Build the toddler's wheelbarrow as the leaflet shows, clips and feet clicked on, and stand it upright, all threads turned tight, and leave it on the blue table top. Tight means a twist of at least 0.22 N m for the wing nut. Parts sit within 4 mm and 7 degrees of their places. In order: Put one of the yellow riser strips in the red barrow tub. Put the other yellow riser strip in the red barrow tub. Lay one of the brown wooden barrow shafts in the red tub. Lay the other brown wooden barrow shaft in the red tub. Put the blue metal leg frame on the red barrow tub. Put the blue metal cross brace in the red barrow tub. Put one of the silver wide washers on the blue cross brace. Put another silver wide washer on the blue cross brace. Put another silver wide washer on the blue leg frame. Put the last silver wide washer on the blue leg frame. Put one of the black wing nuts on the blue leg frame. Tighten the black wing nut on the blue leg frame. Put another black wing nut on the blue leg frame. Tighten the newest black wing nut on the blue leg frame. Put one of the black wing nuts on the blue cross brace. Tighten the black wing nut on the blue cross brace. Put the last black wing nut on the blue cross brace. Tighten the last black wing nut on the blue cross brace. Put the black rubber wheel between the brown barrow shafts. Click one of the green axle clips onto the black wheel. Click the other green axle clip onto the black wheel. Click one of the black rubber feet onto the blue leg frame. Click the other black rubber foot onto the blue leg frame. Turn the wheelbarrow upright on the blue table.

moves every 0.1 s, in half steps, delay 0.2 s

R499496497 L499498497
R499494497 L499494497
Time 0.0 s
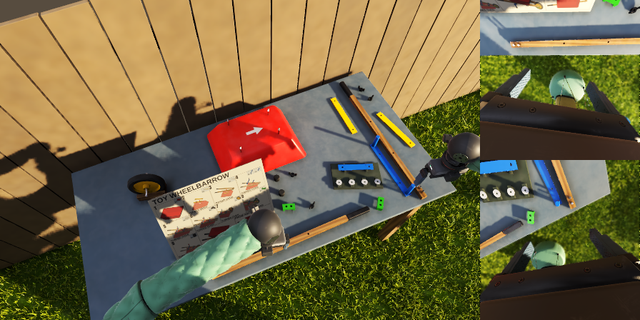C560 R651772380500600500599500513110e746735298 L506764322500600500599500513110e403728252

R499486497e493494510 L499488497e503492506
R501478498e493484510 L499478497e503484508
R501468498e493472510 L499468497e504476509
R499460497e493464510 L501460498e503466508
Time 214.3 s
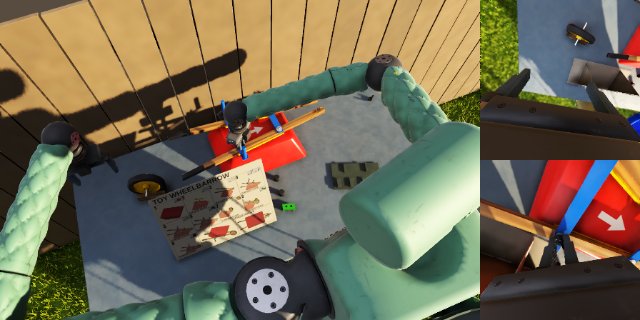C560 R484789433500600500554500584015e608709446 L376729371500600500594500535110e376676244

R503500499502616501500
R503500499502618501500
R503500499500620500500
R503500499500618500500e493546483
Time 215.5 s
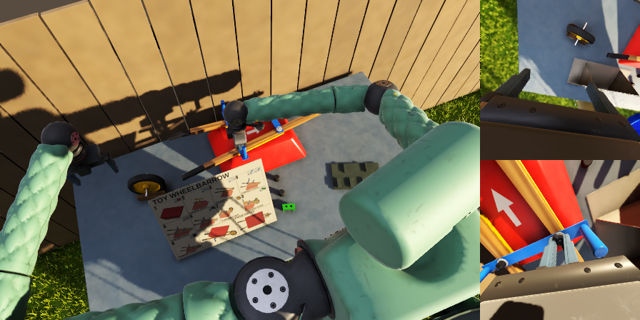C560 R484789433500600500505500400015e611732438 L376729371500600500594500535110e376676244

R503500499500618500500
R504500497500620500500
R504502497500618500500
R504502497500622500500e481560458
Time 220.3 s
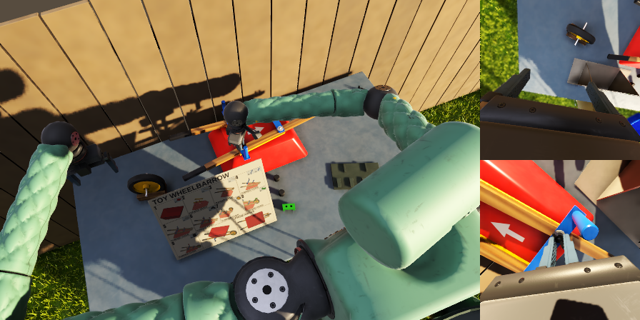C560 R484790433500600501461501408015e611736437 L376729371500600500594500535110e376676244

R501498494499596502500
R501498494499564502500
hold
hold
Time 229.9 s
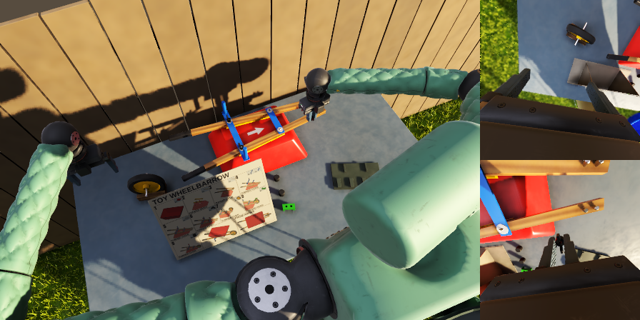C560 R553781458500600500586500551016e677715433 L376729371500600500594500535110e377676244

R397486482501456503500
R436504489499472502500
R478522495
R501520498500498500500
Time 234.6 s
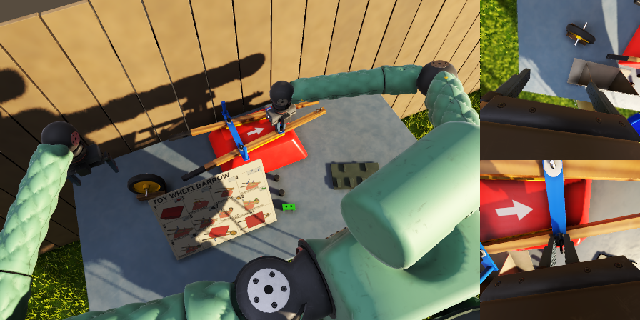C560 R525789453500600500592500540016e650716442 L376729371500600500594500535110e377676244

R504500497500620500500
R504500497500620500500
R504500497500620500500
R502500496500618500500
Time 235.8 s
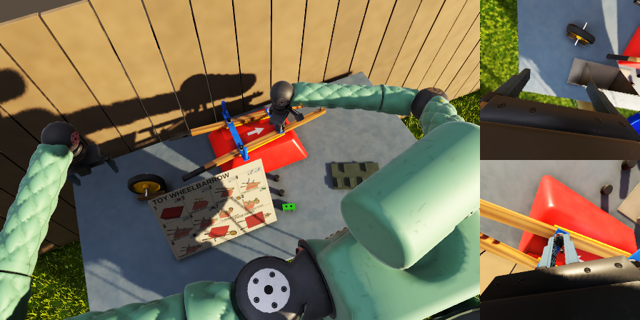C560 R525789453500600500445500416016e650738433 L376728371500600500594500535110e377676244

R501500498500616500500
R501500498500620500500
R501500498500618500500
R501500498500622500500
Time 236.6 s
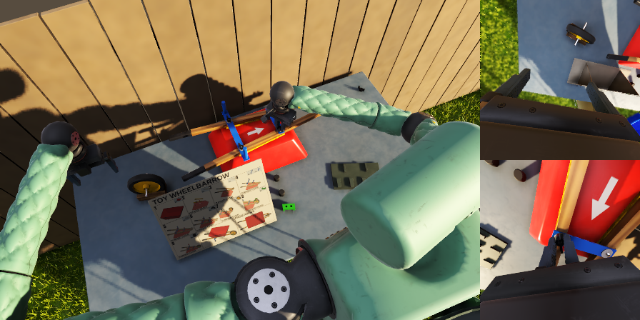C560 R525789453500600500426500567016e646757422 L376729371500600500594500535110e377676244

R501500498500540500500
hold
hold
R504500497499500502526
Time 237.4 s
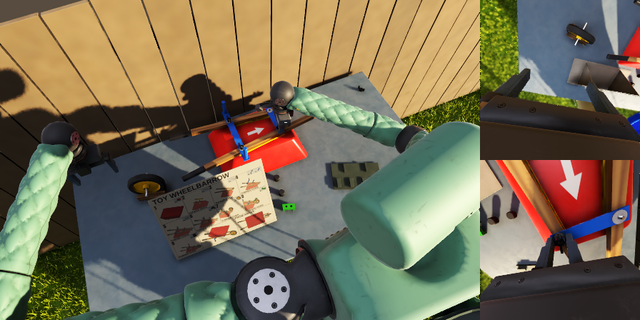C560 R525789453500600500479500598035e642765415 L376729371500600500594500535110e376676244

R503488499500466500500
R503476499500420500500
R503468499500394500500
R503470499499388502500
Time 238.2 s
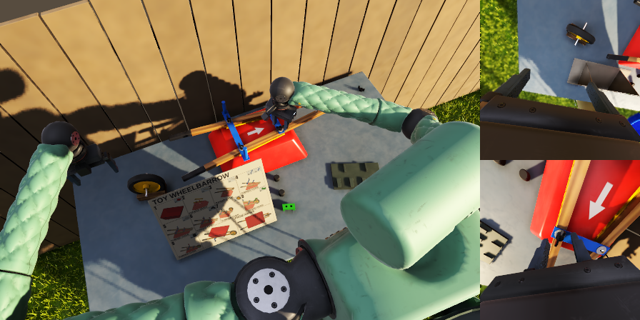C560 R525784453500600500411500545042e647751426 L376729371500600500594500535110e376676244

R503498499499386502500
R501496498500384500500
R504496497500384500500
R503496499500382500500
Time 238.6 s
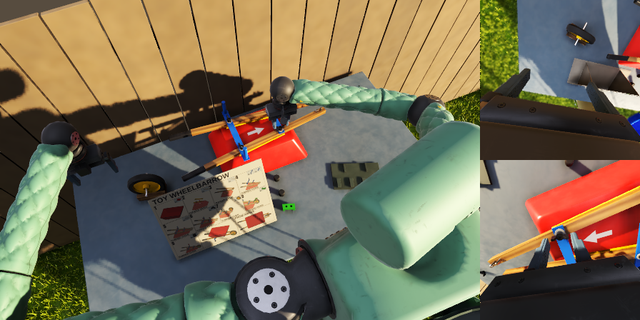C560 R525783453500600500407500464042e649741431 L376729371500600500594500535110e377676244

R503498499499386502500
R503498499499386502500
R504498497500386500500
R501496498500386500500
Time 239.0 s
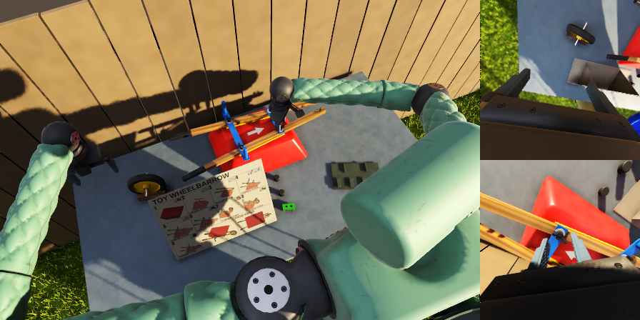C560 R525783453500600500466500406042e650732436 L376729371500600500594500535110e377676244

R501496498500384500500
R503496499500384500500
R503496499500382500500
R503496499499384502500
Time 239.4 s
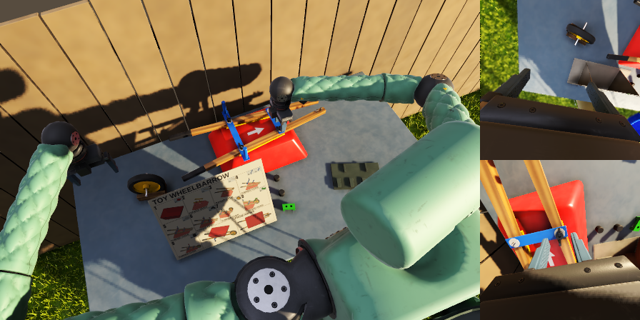C560 R525784453500600500546500411042e651724439 L376728371500600500594500535110e377676244

R503496499499386502500
R504498497500388500500
R503496499500386500500
R503498499500384500500
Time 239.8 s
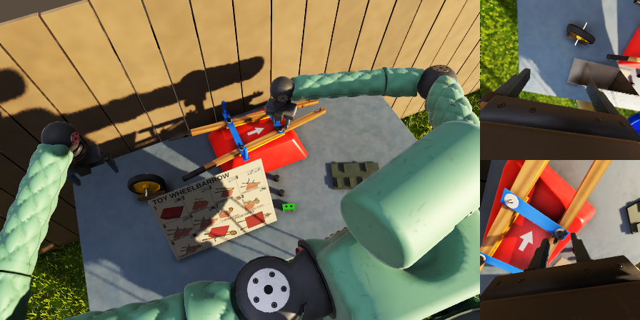C560 R525783453500600500597500477042e651718441 L376729371500600500594500535110e377676244

R501498498500384500500
R501498498500386500500
R503496499500384500500
R503496499500384500500
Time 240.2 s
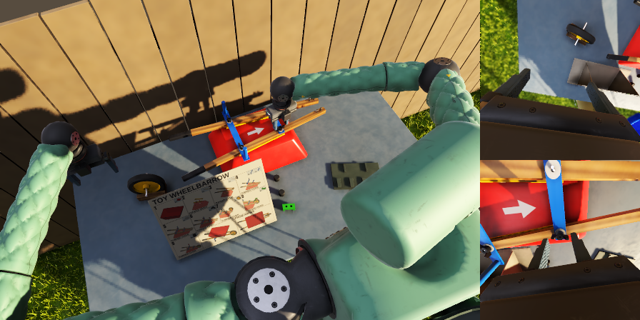C560 R525784453500600500582500557042e651712443 L376729371500600500594500535110e377676244

R503496499500420500500
R504498497500464500500
hold
hold
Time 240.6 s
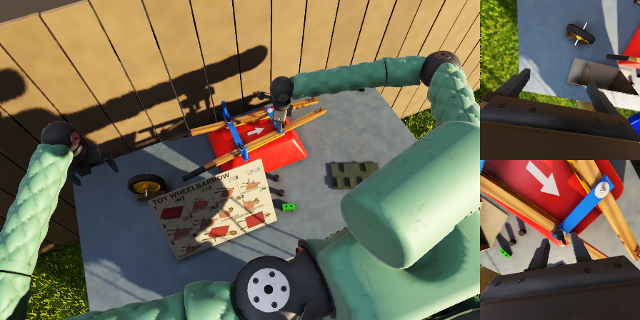C560 R525783453500600500521500598042e650707445 L376728371500600500594500535110e377676244

hold
hold
R501496498
R499498497
hold
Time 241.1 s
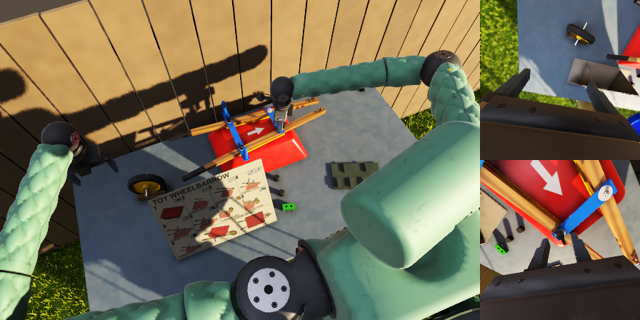C560 R525783453500600500517500599042e650707445 L376728371500600500594500535110e377676244

hold
R503496499
hold
R503502499
R504518500
R506530501500500500494
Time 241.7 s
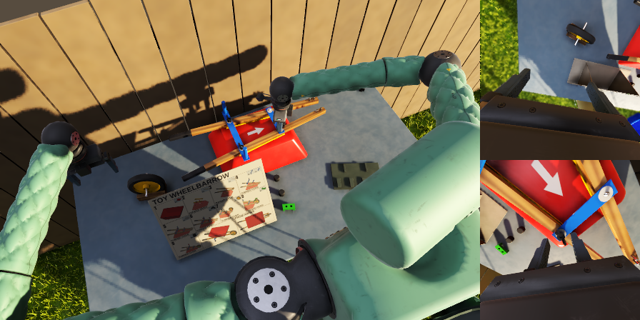C560 R525783453500600500517500598042e650707445 L376728371500600500594500535110e377676244

R504524500
R503510499500500500465
R503500499
hold
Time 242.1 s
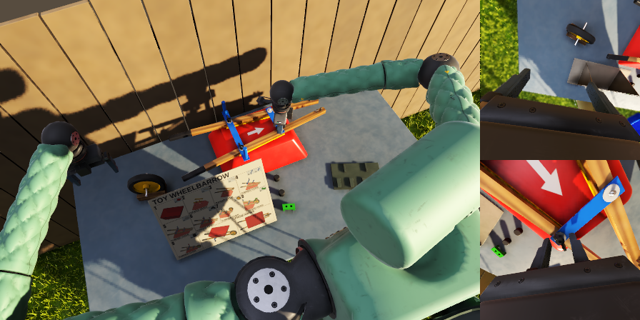C560 R525788453500600500517500598025e649709444 L376729371500600500594500535110e377676244

hold
R503498499500514500500
R503498499500554500500
R503498499500592500500
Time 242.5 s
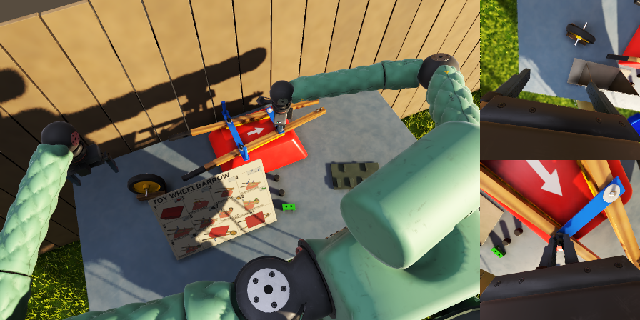C560 R525789453500600500518500598015e649709444 L376729371500600500594500535110e377676244

R503498499500610500500
R503498499500612500500
R503498499500614500500
R503498499500616500500
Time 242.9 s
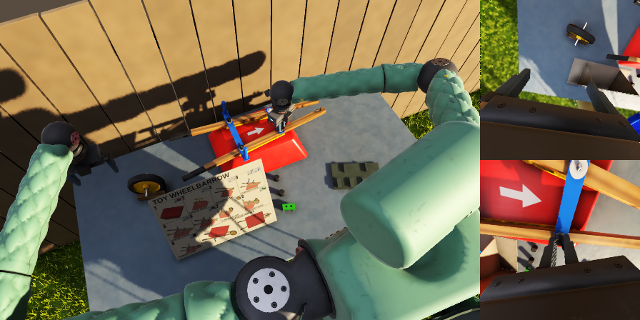C560 R525789453500600500574500567015e650713443 L376729371500600500594500535110e377676244

R503498499500616500500
R503498499500616500500
R503498499500616500500
R503498499500618500500
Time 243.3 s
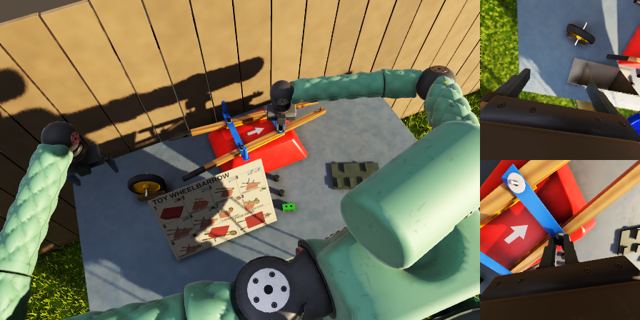C560 R525789453500600500599500489015e651719441 L376728371500600500594500535110e377676244

R503498499500618500500
R503498499500616500500
R501498498500616500500
R501498498500618500500
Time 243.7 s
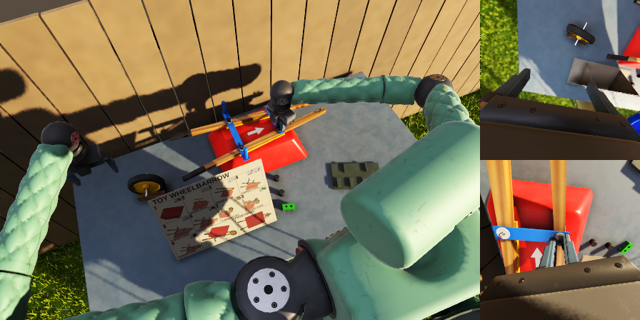C560 R525789453500600500556500417015e651726438 L376728371500600500594500535110e377676244

R501498498500620500500
R501498498500616500500e483548480
R501498498500614500500
R501498498500618500500
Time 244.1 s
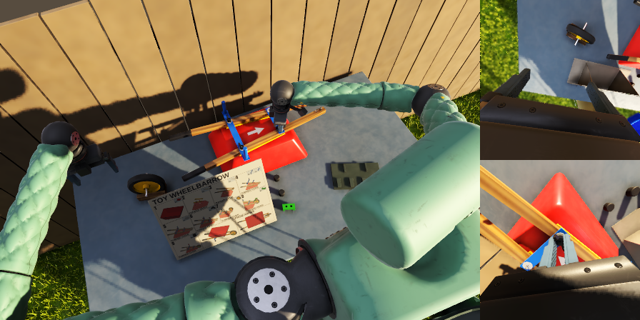C560 R525789453500600500475500403015e651734435 L376728371500600500594500535110e377676244

R501500498500618500500
R501500498500618500500
R502500496500618500500
R502500496500616500500
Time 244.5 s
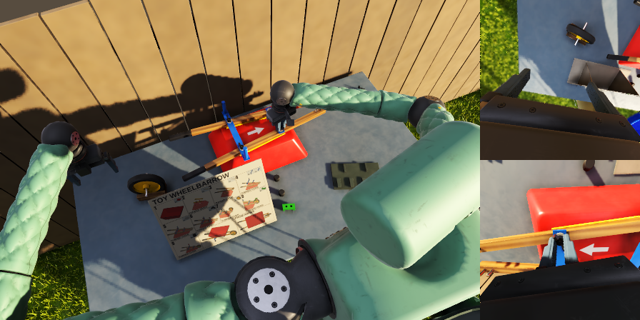C560 R525789453500600500410500456015e650743430 L376728371500600500594500535110e377676244

R502500496500616500500
R502500496500622500500
R502500496500620500500e466560462
R502500496500624500500
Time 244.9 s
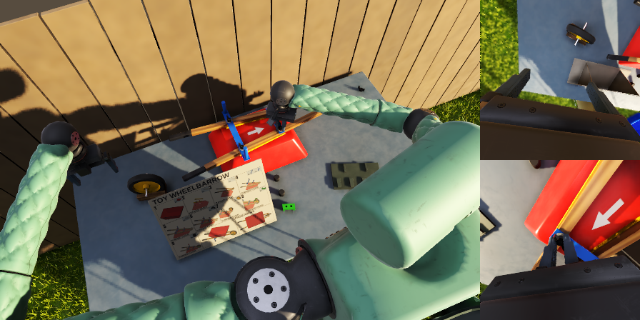C560 R525789453500600500408500539015e647753424 L376729371500600500594500535110e377676244

R502500496500616500500
R502500496500576500500
R500500496499530502527
hold
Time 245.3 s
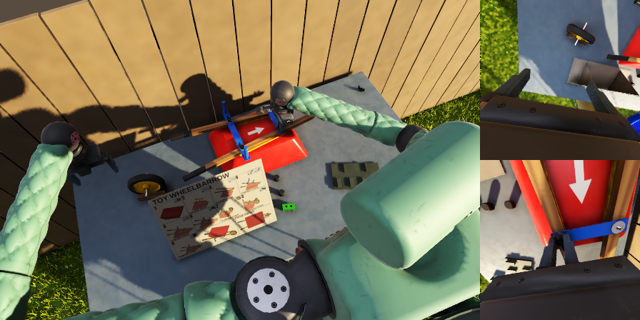C560 R525789453500600500468500595015e642764416 L376728371500600500594500535110e377676244

hold
hold
R501496498500500500500
hold
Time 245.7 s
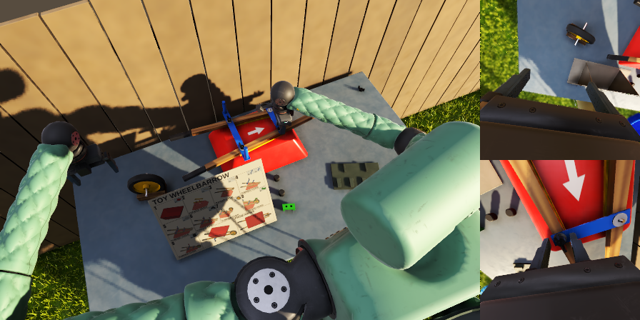C560 R525789453500600500474500597042e642767414 L376728371500600500594500535110e376676244

hold
hold
R503488499500450500500
R503476499500400500500
R504470502500378500500
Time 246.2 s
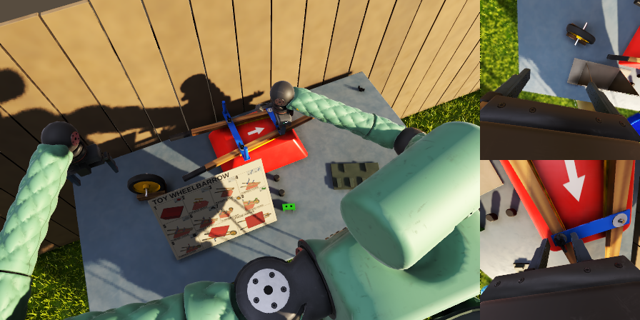C560 R525789453500600500474500597042e641767414 L376729371500600500594500535110e376676244

R503474499500376500500
R503482499499378502500
R504490497499382502500
R502496496500382500500
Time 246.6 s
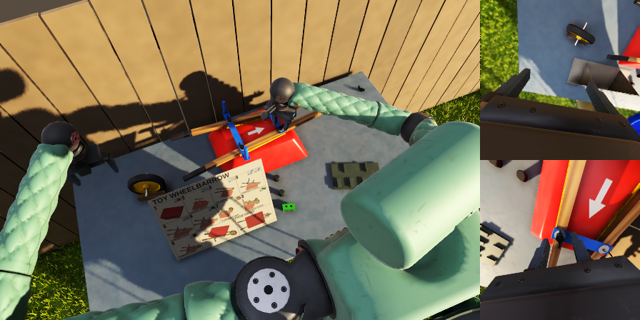C560 R525785453500600500413500549042e646754424 L376729371500600500594500535110e376676244

R501498498500382500500
R503496499500384500500e497464523
R503496499499384502500
R502498496499384502500
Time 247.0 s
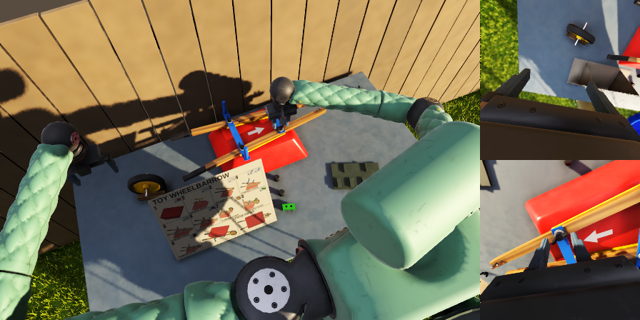C560 R525784453501600500406501466042e649743430 L376728371500600500594500535110e376676244

R502496501500382500500
R503496499500386500500
R503496499500386500500
R501496498499386502500
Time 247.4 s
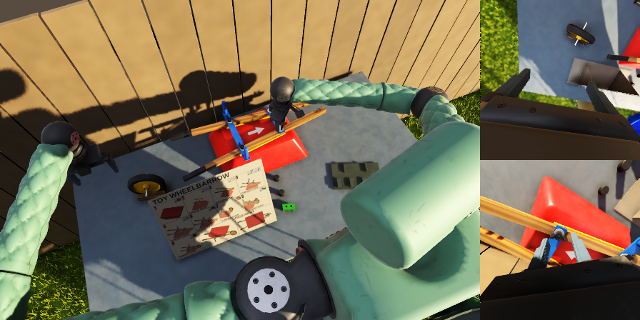C560 R525784453500600500464500407042e650735435 L376728371500600500594500535110e377676244

R503496499500384500500
R503498499500384500500
R503498499500384500500
R503498499500386500500
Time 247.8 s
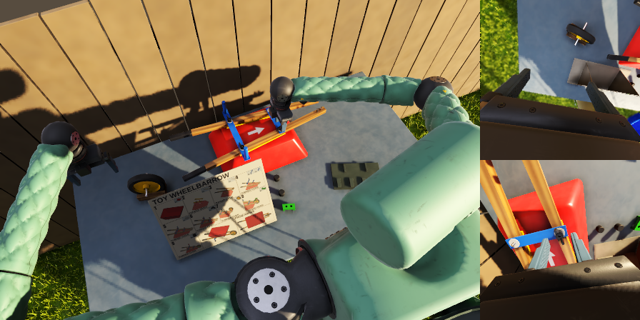C560 R525784453500600500545500411042e651727438 L376729371500600500594500535110e377676244

R504496497500384500500
R503496499500384500500
R503498499498386499500
R501496498498386499500
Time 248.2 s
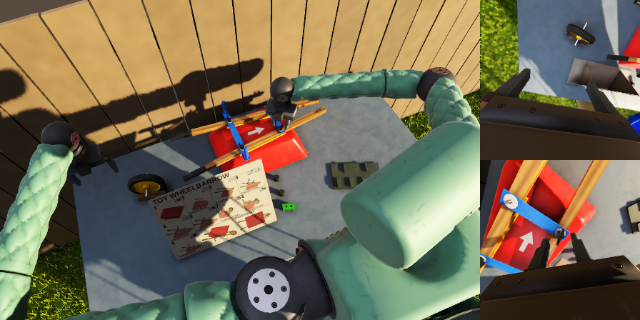C560 R525784453500600501597500476042e651719441 L376729371500600500594500535110e377676244

R501496498500382500500
R503496499499384502500
R504498497500386500500
R503496499500392500500
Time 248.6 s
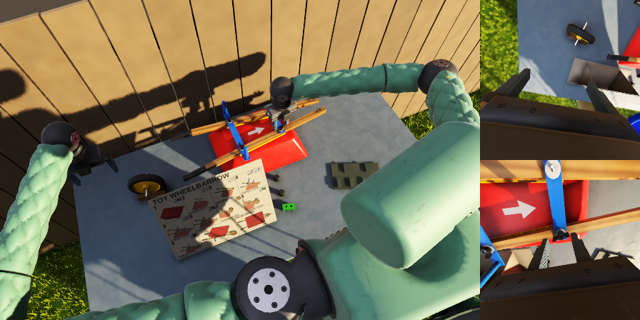C560 R525784453500600500582500557042e650713443 L376729371500600500594500535110e377676244

R501498498500432500500
R503496499500474500500
hold
hold
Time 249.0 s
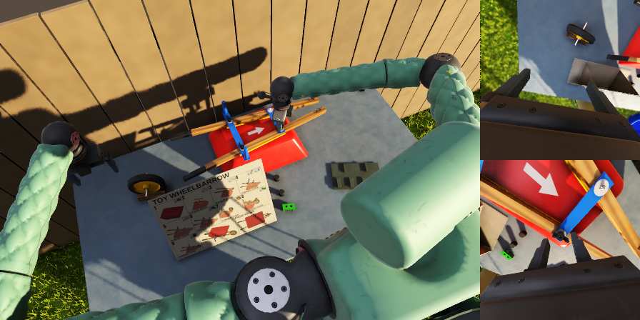C560 R525784453500600500526500596042e650708444 L376728371500600500594500535110e377676244

R503516499
R504530500500500500494
R504526500
R504510500500500500460
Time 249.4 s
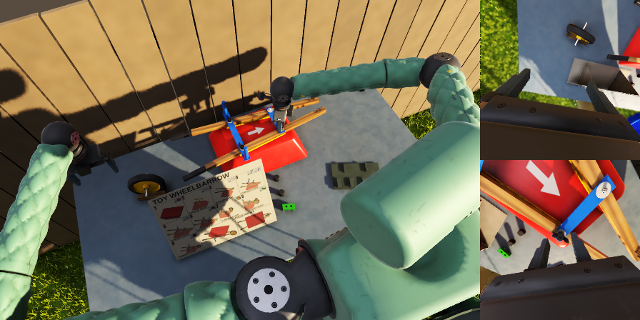C560 R525785453500600500524500597042e650709444 L376728371500600500594500535110e377676244

R503502499500500500464
hold
hold
R500500500502508501500
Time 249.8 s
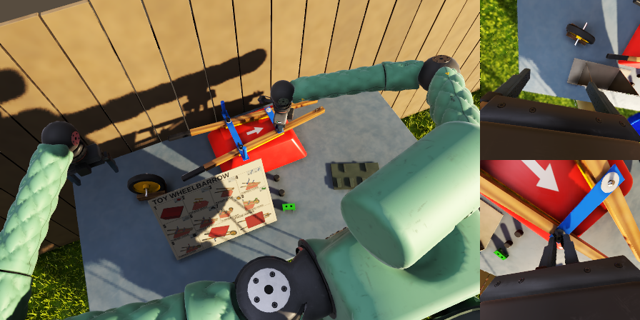C560 R526789453501600500524500597015e650711444 L376728371500600500594500535110e377676244

R500500500502546501500
R500500500502588501500
R500500500502608501500
R501500503502612501500
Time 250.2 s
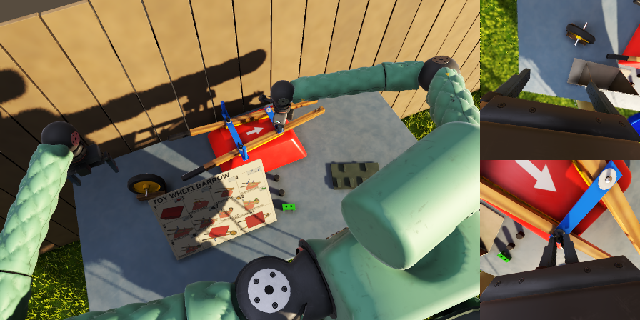C560 R526789453501600500536500593015e650712443 L376729371500600500594500535110e377676244

R503500504502616501500
R504500505502616501500
R505500503503618499500
R506500501501622498500
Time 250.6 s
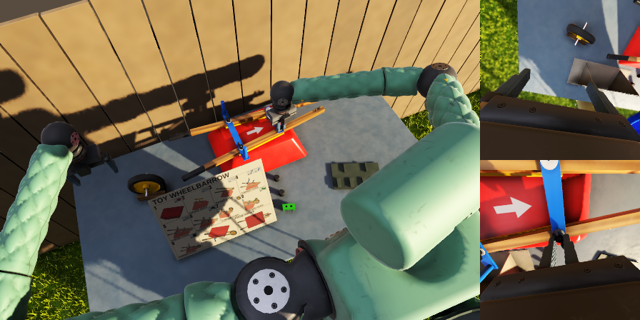C560 R525789453500600499592500539015e651717442 L376729371500600500594500535110e376676244

R506500501501622498500
R509500500501618498500
R507500499501618498500
R507500499498620499500
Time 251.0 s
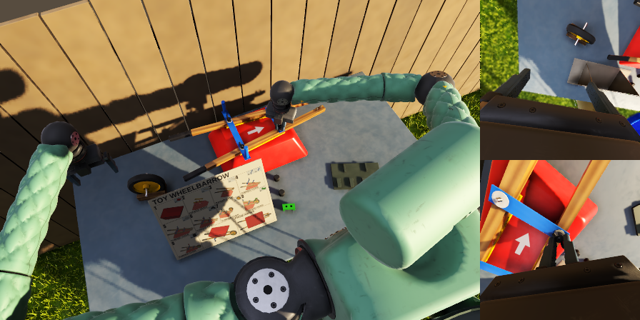C560 R525789453499600500590500456015e651724439 L376729371500600500594500535110e376676244

R505500498498620499500
R506500497498620499500
R505500496498618499500
R505500496498620499500e483552477
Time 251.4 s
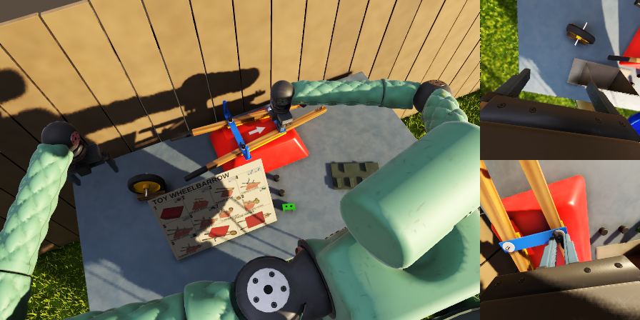C560 R525789454500600501526501403015e651731436 L376728371500600500594500535110e377676244

R503500495497620501500
R503500495497620501500
R500500496499618502500
R500500496499620502500
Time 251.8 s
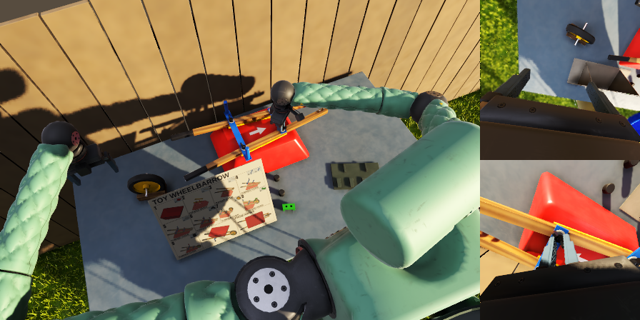C560 R526789454500600501444501417015e650741431 L376728372500600500594500535110e377676244

R497500496499620502500
R497500496499620502500
R499500497499624502500
R499500497501626503500e470562459
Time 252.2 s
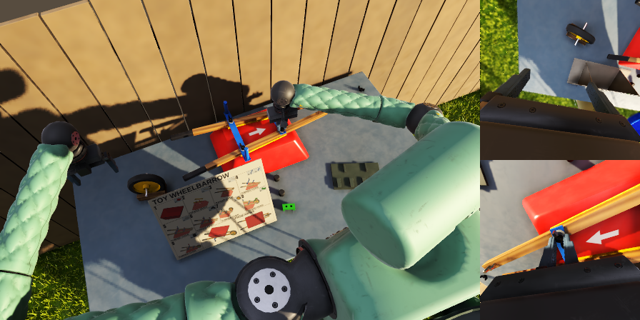C560 R526789453501600500401501488015e648750426 L376728371500600500594500535110e377676244

R498500499501628503500
R498500499501626503500
R498500499501624503500
R498500499501586503500
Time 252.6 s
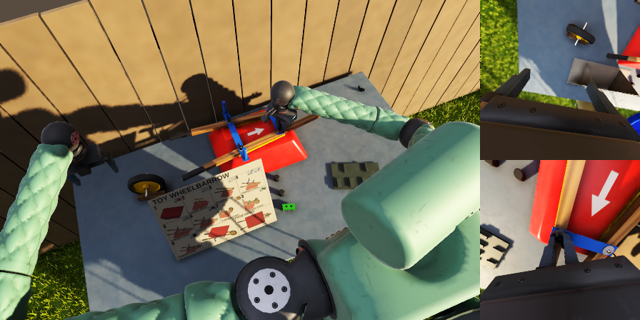C560 R526789453501600500428501569015e644761418 L376728371500600500594500535110e377676244

R500500500502538501527e487508495
hold
R499500502
hold
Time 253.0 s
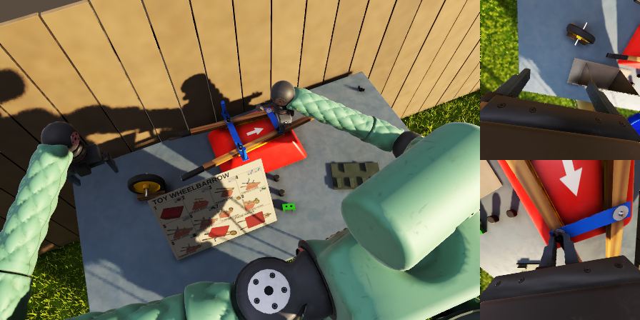C560 R526789453501600500480501598015e640769413 L376728371500600500594500535110e376676245

hold
hold
hold
hold
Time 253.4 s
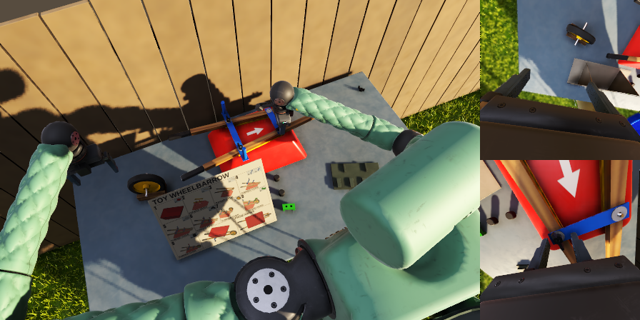C560 R525789453501600500480500598042e640768413 L376729371500600500594500535110e376676244

hold
R503488499499452502500
R503478499499402502500
R504470502500380500500
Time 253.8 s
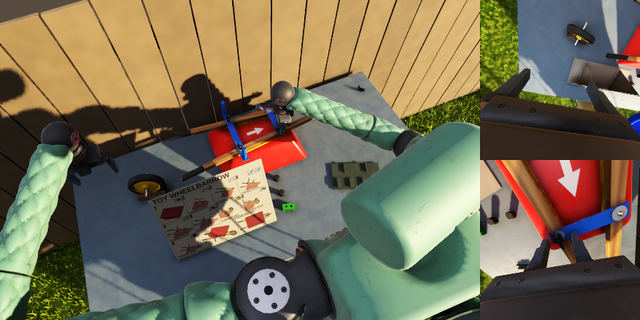C560 R526789453500600500480500598042e641768413 L376728371500600500594500535110e376676244

R503472499500378500500
R503482499500378500500
R502492496499378502500
R504496497499380502500
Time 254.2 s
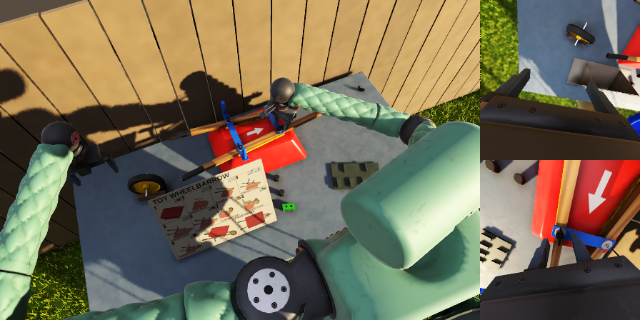C560 R526785453500600500417500555042e645756423 L376728371500600500594500535110e376676244

R503496499499384502500
R503496499500384500500
R501496498500384500500
R503496499500386500500
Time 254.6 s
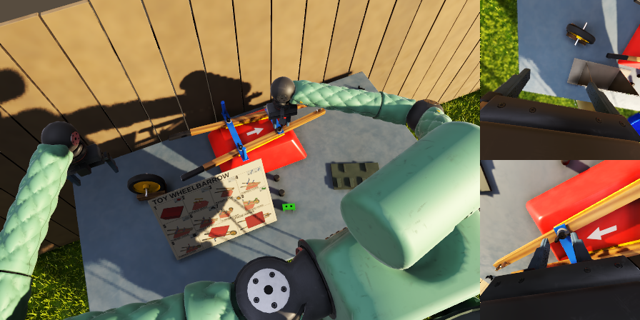C560 R526784453500600500404500472042e649744429 L376729371500600500594500535110e377676244

R503496499499386502500
R503496499499384502500
R503498499500384500500
R503496499500386500500
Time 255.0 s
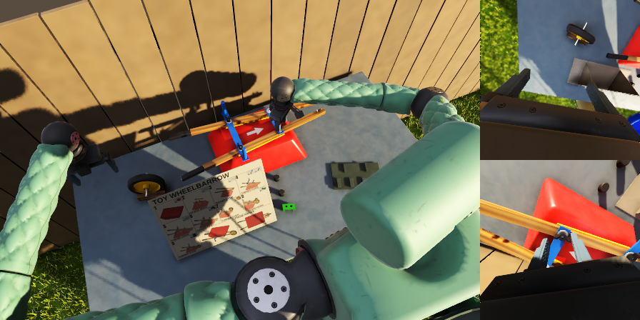C560 R526784453500600500459500409042e651735434 L376729371500600500594500535110e377676244

R503496499500386500500
R503496499499384502500
R503498499499384502500
R503498499500384500500
